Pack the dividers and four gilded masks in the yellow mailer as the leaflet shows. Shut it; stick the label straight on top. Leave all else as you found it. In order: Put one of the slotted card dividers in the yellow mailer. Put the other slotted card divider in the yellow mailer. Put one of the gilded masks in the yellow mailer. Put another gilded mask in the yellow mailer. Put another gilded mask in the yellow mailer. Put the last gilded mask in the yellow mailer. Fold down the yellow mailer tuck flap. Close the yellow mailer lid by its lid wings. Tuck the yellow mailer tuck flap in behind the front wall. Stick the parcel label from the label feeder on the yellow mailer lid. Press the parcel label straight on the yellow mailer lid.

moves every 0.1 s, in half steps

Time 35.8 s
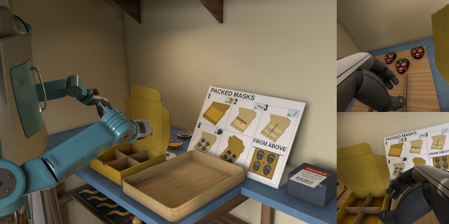C517 R466594484458558570586500551034t515522624i524571625m506571625e414581388 L429615591533594494473503404026t515474624i521433625m504432625e333576561

L501502541498462500500
L516500557498462498500e552526498
L531500571497462495500e568524507
L542502584498462491500e581522513
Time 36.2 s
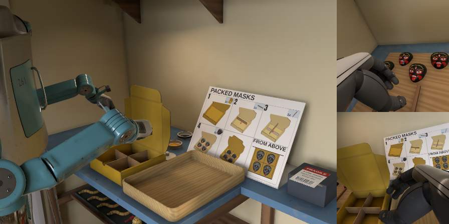C517 R466594484458558570586500551034t515522624i524571625m506571625e414581388 L433616604536593501500501400026t515474624i521433625m504432625e343581560

L550502587500462490500e589520516
L551500590500462490500e594514520
L550500585500464492500e592504519
L531500554501476494500
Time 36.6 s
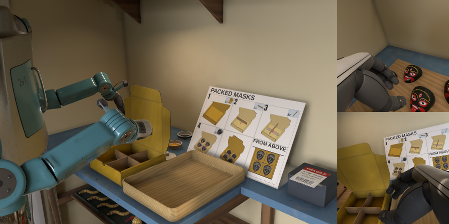C517 R466594484458558570586500551034t515522624i524571625m506571625e414581388 L444616622541591510526499403026t515474624i521433625m504432625e362584563

L512500519
hold
hold
L500500500
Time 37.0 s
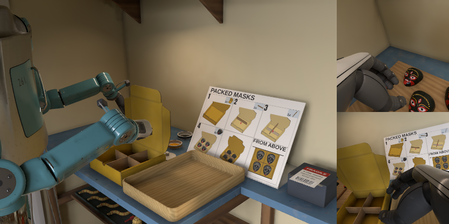C517 R466594484458558570586500551034t515522624i524571625m506571625e414581388 L444616623541590512528500404026t515474624i521433625m504432625e365584564

Lt500501500i500498501m501501500
Lt499509502i499489503m501507496
Lt499522502i497475502m501521477
Lt500531500i495469499m501522461
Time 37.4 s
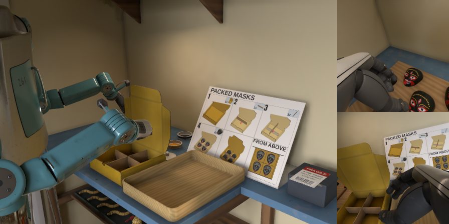C517 R466594484458558570586500551034t515522624i524571625m506571625e414581388 L444616623541590512528500404041t514488627i519415628m506448611e365584564

Lt501529496i498474496m500513459
Lt501519496i498485496m501504476
Li498494498m501501491
Lm501501494
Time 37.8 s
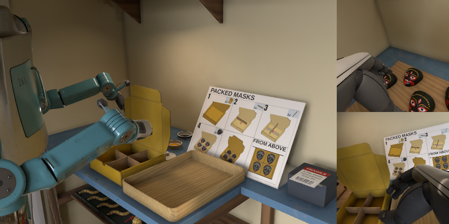C517 R466594484458558570586500551034t515522624i524571625m506571625e414581388 L444616623541590512528500404070t515512623i516397625m506456579e365584564

hold
hold
hold
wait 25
L512524503t500491502i500503501
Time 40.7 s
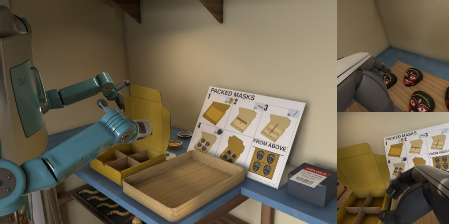C517 R466594484458558570586500551034t515522624i524571625m506571625e414581388 L444616623541590512528500404071t515512623i515395624m506457574e365584564

L521550505t500489502i500508502
L527562506i500510501
L527560506t500494501i500504501
L527558508500500500500t500483501i500512503m500500498
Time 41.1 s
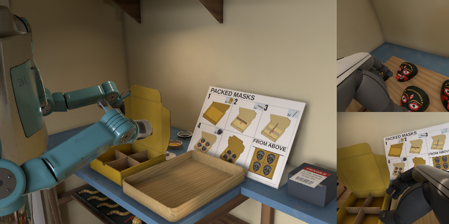C517 R466594484458558570586500551034t515522624i524571625m506571625e414581388 L449627625541591512528500404056t515501625i516404626m506457574e370585562

L527558506t499500500i500501500m499500500
L521548505t500493500i500512500m500500499
L516538504500500500500t501486500i501519499m500500497
L514532503t502472498i502529497
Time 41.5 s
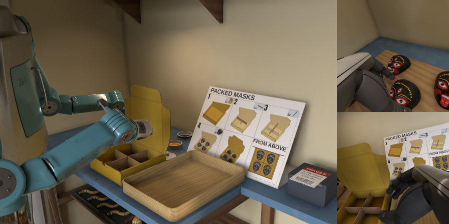C517 R466594484458558570586500551034t515522624i524571625m506571625e414581388 L454638626540591511527500404039t515491626i516418628m506457572e377584562

L514530503t500510499i500486498m500500502
L508524500t500516499i499481498
Lt499518498i498479497
R502500502 Lt499508499i499492498
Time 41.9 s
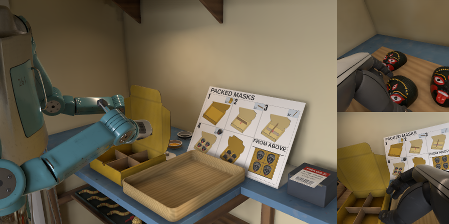C517 R466594484458558570586500551034t515522624i524571625m506571625e414581388 L456642626541591511527500404055t516500625i515404625m506457574e380584561

Lt499503499i500501500
Lt500499500
Lt500498500
Lt500496500i500504500
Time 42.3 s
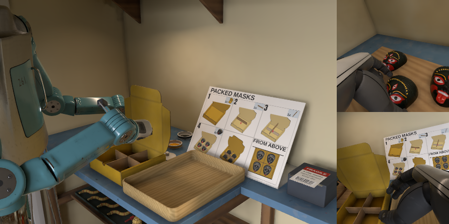C517 R466594484458558570586500551034t515522624i524571625m506571625e414581388 L456642626541591511527500404056t515502624i515405625m506457574e380584561

Lt500494500i500505500
Lt500494500i500505500
Lt500494500i500506500
Lt500494500i500506500
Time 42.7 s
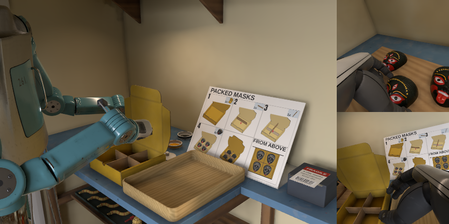C517 R466594484458558570586500551034t515522624i524571625m506571625e414581388 L456642626541591511527500404047t515496624i515411625m506457574e380584561

Lt500494500i500506500
Lt500495500i500501500
Lt500499500i500501500
Lt500491500i501510500m500500499
Lt500482499i501520499m500500497
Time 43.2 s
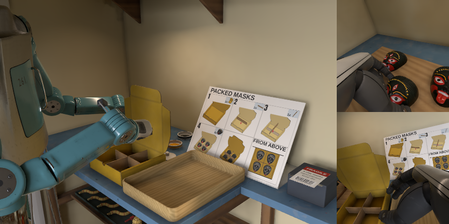C517 R466594484458558570586500551034t515522624i524571625m506571625e414581388 L456642626541591511527500404040t516491624i515415625m506457574e380584561

Lt501475497i502525497
Lm500500497
Lt501474496i502524496m500500497
Li502525496m500500497
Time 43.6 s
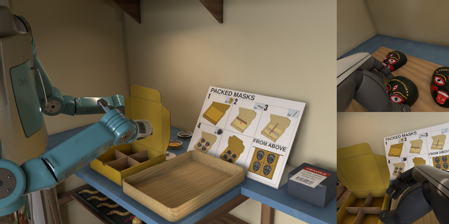C517 R466594484458558570586500551034t515522624i524571625m506571625e414581388 L456642626541591511528500404038t516490624i515417625m506456570e380584561

Lm500500497
Lm500500497
L497492503
L494472509m500500497e484496515
L483450512500502498500
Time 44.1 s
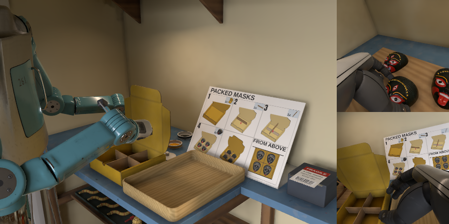C517 R466594484458558570586500551034t515522624i524571625m506571625e414581388 L455639627540591511528500404038t515490624i515417625m506456566e379584562

L468436507501504496500
L455440481500506490500m500499498
L450450448502510482500
L449464420505512479500
